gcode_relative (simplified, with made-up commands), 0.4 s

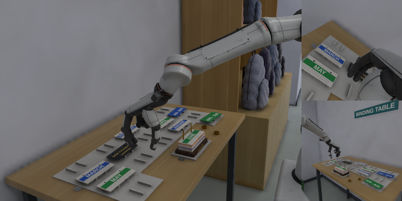R 611 263 111, -1 0 -100, 100 -5 -1, 63, tips 21 24 176, 33 109 178, 9 109 178, -14 57 94, -31 56 84. Base. Camera 137 1026 542, 47 -83 -30, -88 -48 -5

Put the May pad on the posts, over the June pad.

G91 G1 X37.0 Y73.3 Z-26.5 A-0.3 B0.2 C-0.1 S63.2
